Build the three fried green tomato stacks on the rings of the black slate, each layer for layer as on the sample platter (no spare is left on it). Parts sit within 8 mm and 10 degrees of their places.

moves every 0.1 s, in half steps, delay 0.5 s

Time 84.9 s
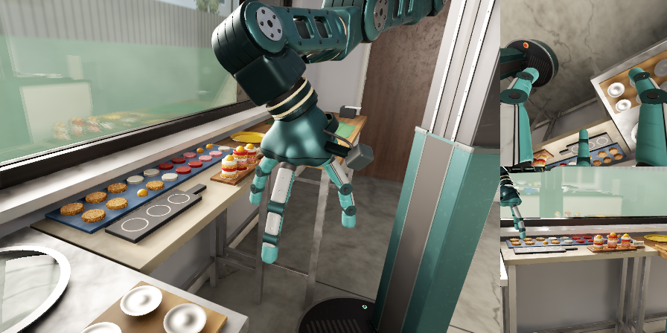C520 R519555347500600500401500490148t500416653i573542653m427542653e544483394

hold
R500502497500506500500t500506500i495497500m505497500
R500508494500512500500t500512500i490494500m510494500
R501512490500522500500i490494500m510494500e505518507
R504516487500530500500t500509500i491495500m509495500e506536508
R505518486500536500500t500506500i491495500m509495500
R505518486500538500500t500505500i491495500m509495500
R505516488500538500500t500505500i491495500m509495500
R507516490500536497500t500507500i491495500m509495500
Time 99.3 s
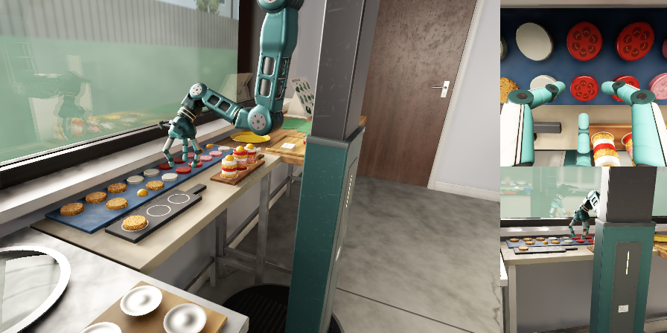C520 R445594511500600500581500558065t500459652i535520652m465520652e515548486

R497532500
R499526499
R500514500
hold
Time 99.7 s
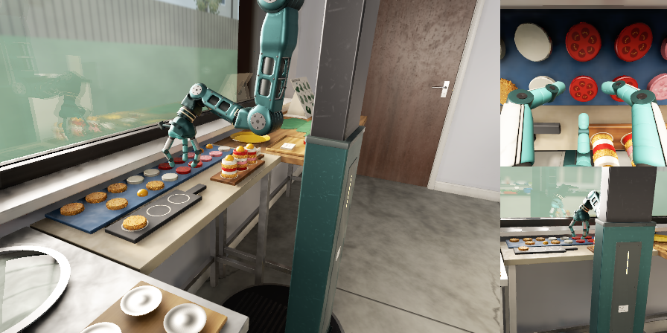C520 R445594511500600500581500558065t500459652i535520652m465520652e515548486

R500500500
hold
Rt500502500i498499500m502499500
Rt500508500i493496500m507496500
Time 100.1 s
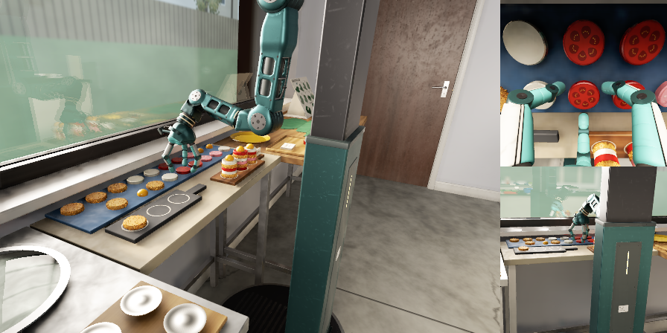C520 R445600511500600500581500558065t500459652i535520652m465520652e515548486

Rt500511500i490494500m510494500
Rt500505500i497498500m503498500
Rt500503500i495497499m505497499
Rt500505498i493496497m507496497
R500498500m507496498
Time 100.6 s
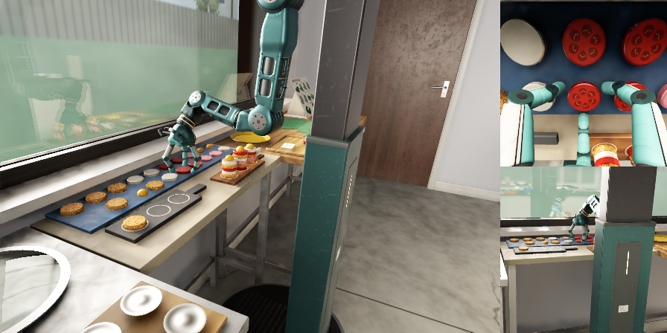C520 R445600511500600500581500558061t500461652i534519652m467519652e515548486

R500488497t500506498i492495498m507496498
R501476493
R500466476500496500500m507496498
R499464451500494500500
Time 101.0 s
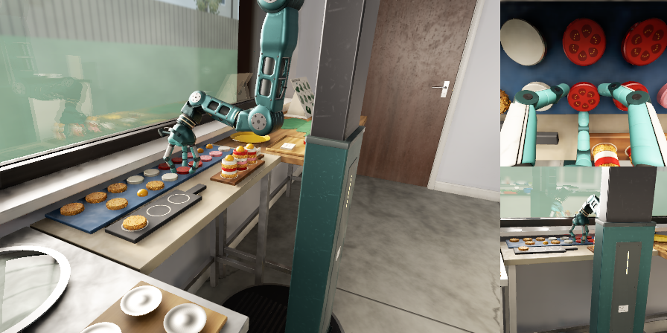C520 R445600511500600500581500558050t500466652i529517652m472516652e515548486

R500474419499492499500
R500488395499492499500
R500496382500494500500
R500498380499494501500
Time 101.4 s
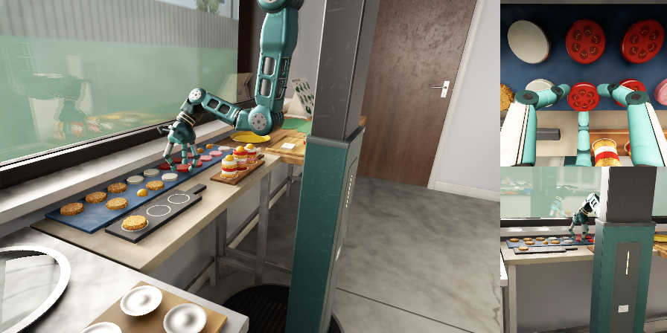C520 R445596509500600500581500559048t500467652i528516652m472516652e516548486

R502500381499492501500
R500500382497492500500
R500500382497492500500
R499498381499494501500
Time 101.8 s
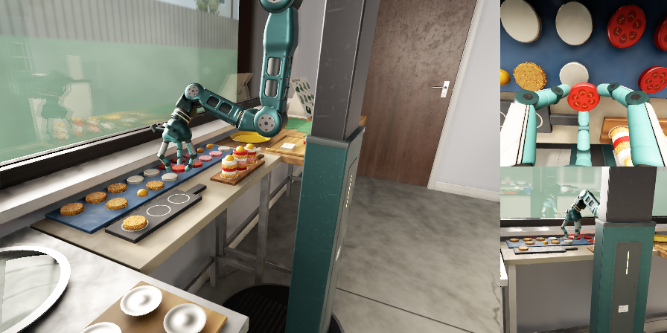C520 R444593489501600501578499563048t500467652i528516652m473516652e520548483

R500500382500494500500
R499502384499492499500
R499510402
R499516426499496501500
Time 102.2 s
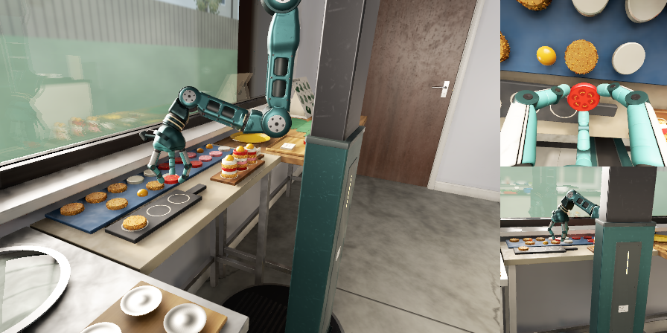C520 R444593465500600500574500567048t500467652i528516652m473516652e521548483

R501526460499498501500
R502530486
R500526500
R500518503
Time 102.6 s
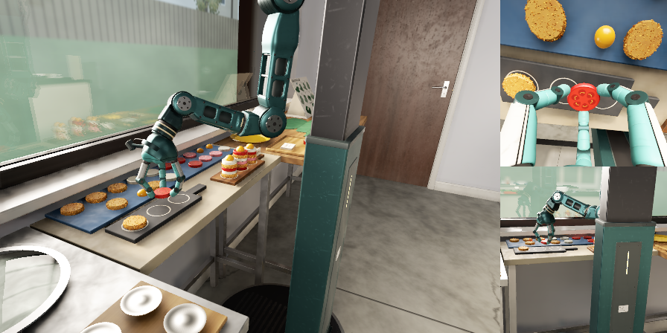C520 R444593442501600501571499571047t500467652i528516652m473515652e515548481

R500510503
Rt500505499i493495498m505497499
R500500500i493495498
Ri493495498
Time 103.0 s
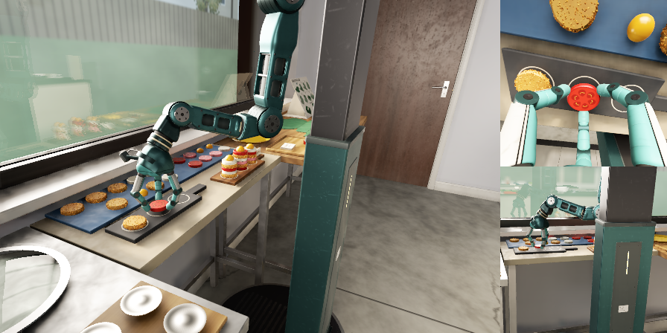C520 R444599436500600500570500571047t500468652i528516652m473515652e514548480

Rt500503499i495496498m504497499
Rt500501500i498499500m501499500
R500500500500502500500t500499500i501500500m499500500
Rt500499500i501501500m499501500
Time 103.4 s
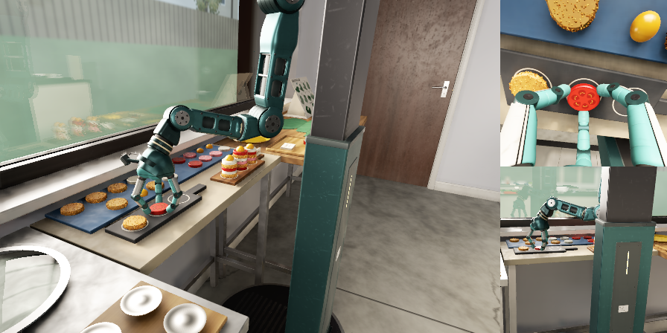C520 R444600437500600500570500571047t500468652i528516652m473515652e514548480

R500500500500504500500t500498500i502501500m498501500
R500498500t500498500i502501500m498501500
R500492500t500494500i506503500m494503500
R499476504t500494500i506503500m494504500
R495460512500502500500
R484460539500506500500m497502500
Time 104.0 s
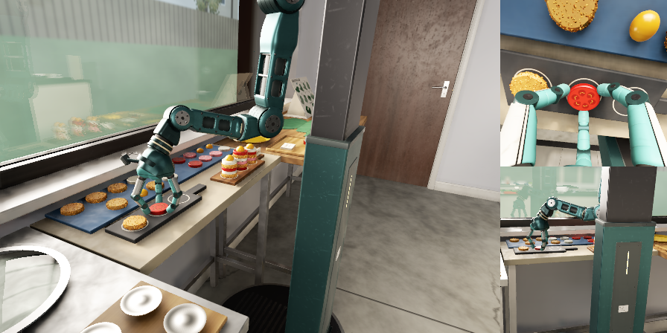C520 R444600437500600500571500570050t500466652i529517652m472516652e514548480

R473470570500510500500
R466484595500512500500
R463494604500512500500
R461500607500510500500
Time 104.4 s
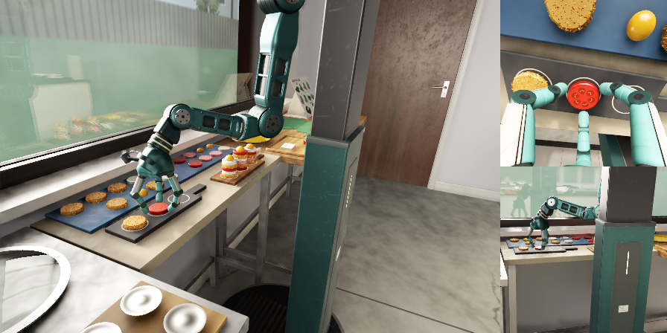C520 R444597437500600500572500569062t500460652i534520652m467519652e514548480

R461502604501510499500
R465508587503510500500
R474514565503508500500
R486514536
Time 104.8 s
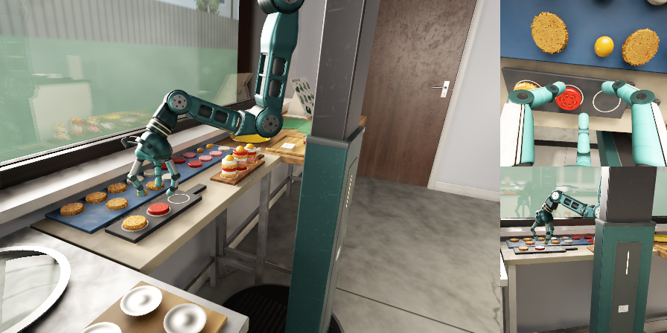C520 R438591452500600499577501564065t500459652i535520652m465520652e514548482

hold
hold
hold
hold
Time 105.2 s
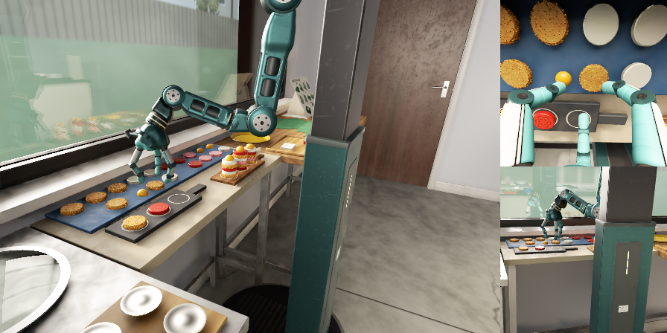C520 R431592472500600500581500559065t500459652i535520652m465520652e510547483

R500516500
R500530500
R500534500
R500526500
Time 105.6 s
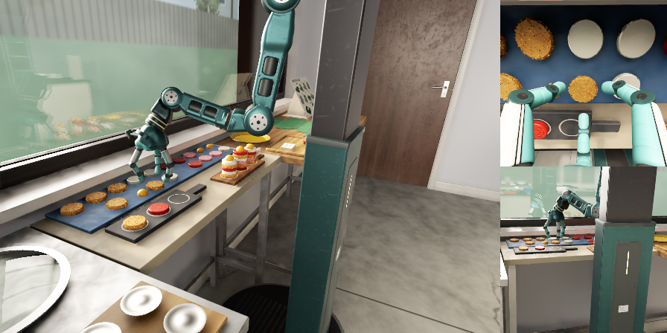C520 R430594475500600500582500558065t500459652i535520652m465520652e509547483

R501516499
hold
hold
hold
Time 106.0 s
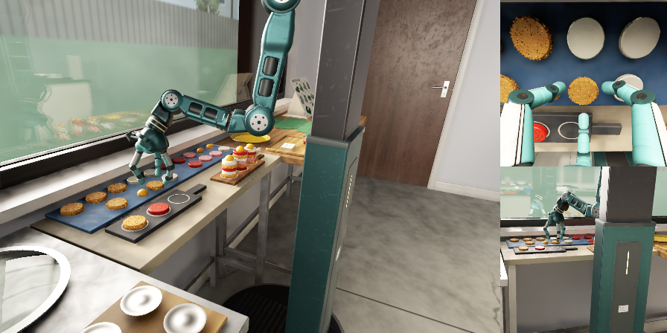C520 R430598475500600500582500558065t500459652i535520652m465520652e510548483

Rt500505500i495497500m505497500
Rt500510500i490494500m509495500
Rt500502500i496498499m504498499
Rt500506499i492495498m508495498
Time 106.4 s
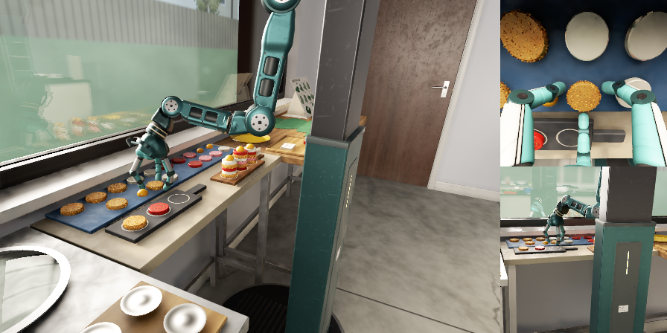C520 R430600474500600500581500558065t500459652i535520652m465520652e510548483

hold
Rt500506499i492496498m507496498
R500494500
R500486500
R507474495500498500500
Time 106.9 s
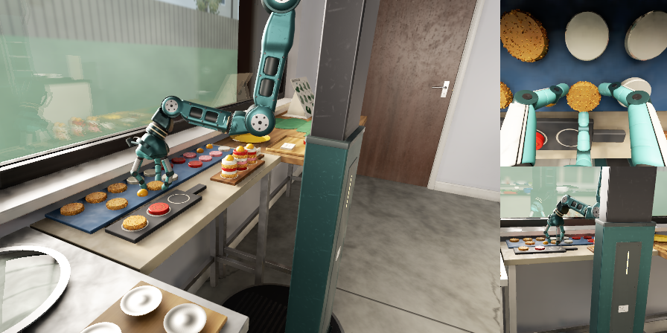C520 R430600474500600500582500558053t500464652i530518652m470517652e510548483

R519462485500494500500
R538464470500494500500
R558478453500494500500
R573492442500494500500
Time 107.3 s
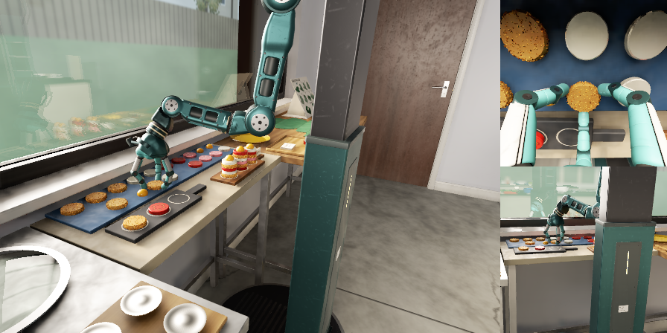C520 R430599474500600500582500558051t500465652i529517652m472516652e510548483

R579496439499492499500
R569504447499494499500
R554514457500496500500
R535524473
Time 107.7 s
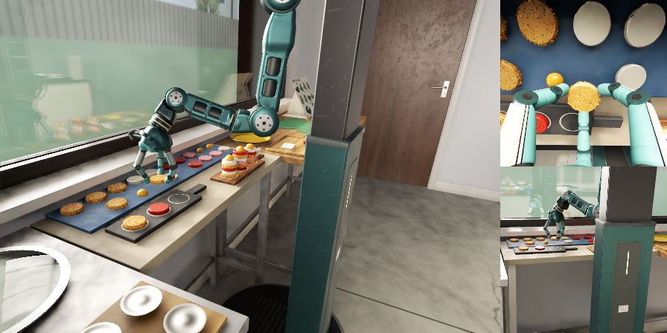C520 R437593469500600500579500561050t500465652i529517652m472516652e516548483

R515530486499498499500
R503530497
R499524501
R500514500
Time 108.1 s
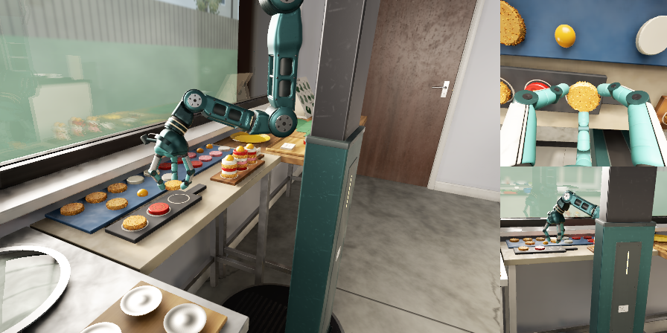C520 R451594457500600501577500564050t500465652i529517652m472516651e528548485

hold
hold
hold
Rt500503499i497498499m502498499
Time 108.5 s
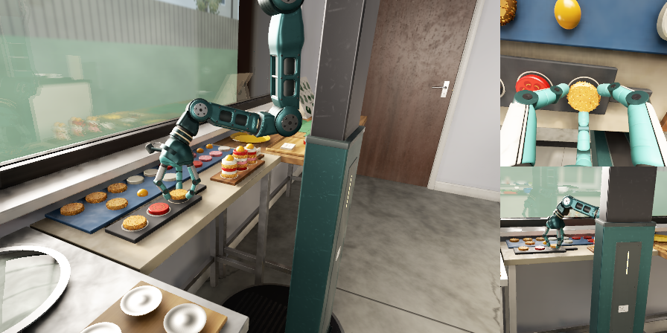C520 R453599456500600500576500565050t500466652i529516652m472516651e529547486

R500500500500498500500t500499500i501500500m500500501
R500500500500496500500m499501500
Rt500498500i502501500m498501500
R499498501t500498500i502501500m498501499
R499492501t500497500i503502500m497501500
R499476504500498500500t500496500i505503500m495503500
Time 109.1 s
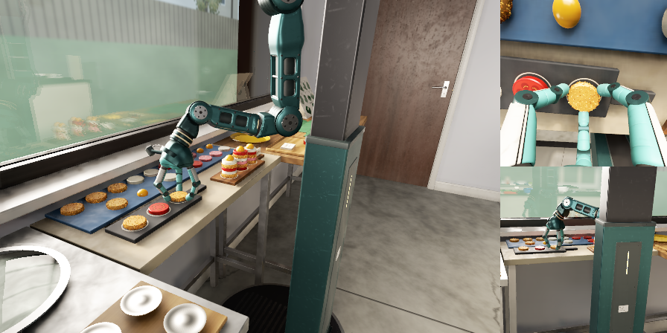C520 R453600456500600500576500565050t500465652i529517652m472516652e529547486

R495460512500496500500t500496500m495503501
R481460539500490500500
R468472568500486500500
R458486592500482500500m499501500
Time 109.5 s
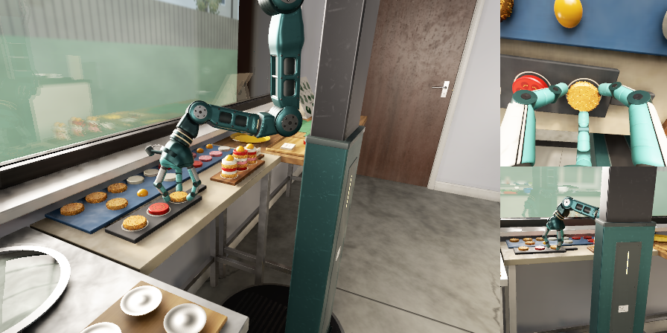C520 R453599456500600500575500566055t500463652i531518652m470517651e529547486

R455496602500482500500
R452500608500482500500
R455502605501482501500
R461508589503484500500
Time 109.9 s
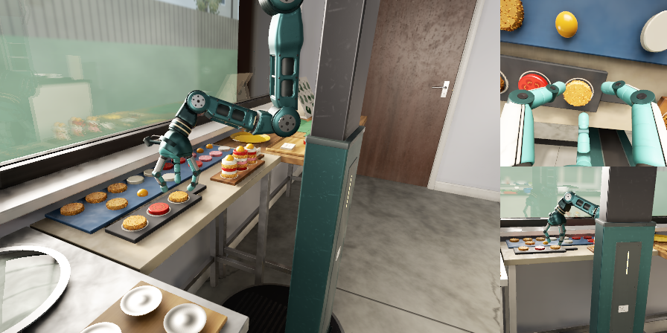C520 R450592463500600500571500571064t500459652i535520652m465520652e526548484

R471516565501488499500
R485512535
R495506512
hold
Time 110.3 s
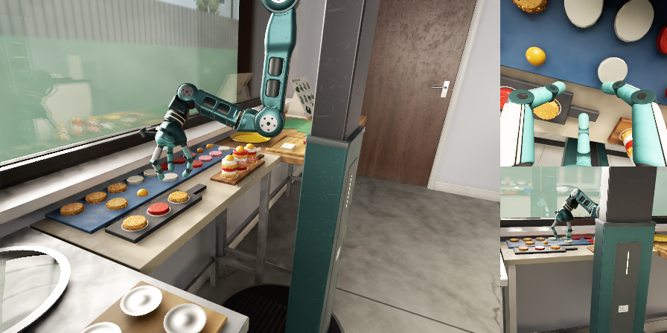C520 R441592485500600499561501579065t500459652i535520652m465520652e515548484

hold
R500514500
R500528500
R500532500
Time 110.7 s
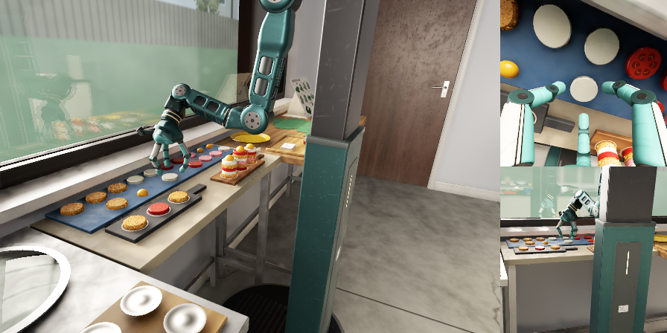C520 R437594494500600499557500582065t500459652i535520652m465520652e508547487

R500524500
R501514499
hold
hold
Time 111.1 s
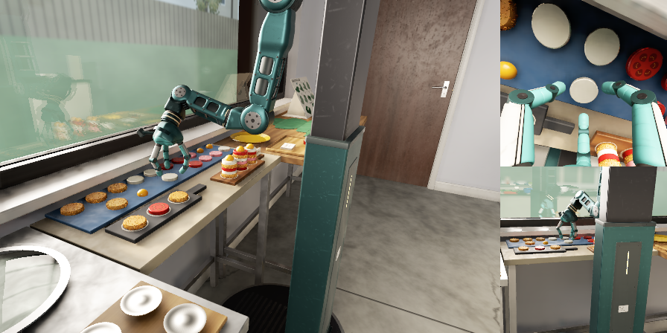C520 R437597493500600500557500582065t500459652i535520652m465520652e509547487

hold
Rt500502500i498499500m502499500
Rt500508500i493496500m507496500
Rt500512500i490494500m510494500
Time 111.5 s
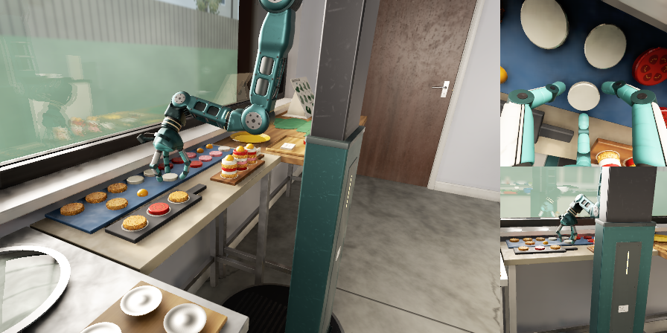C520 R437600493500600500557500582065t500459652i535520652m465520652e509547487

Rt500502500i499500500m501499500
Rt500504499i495497499m506497499
Rt500505498i493496498m507496498
Rt500507499i491495498m508495498
R499490499t500506499
R497478495
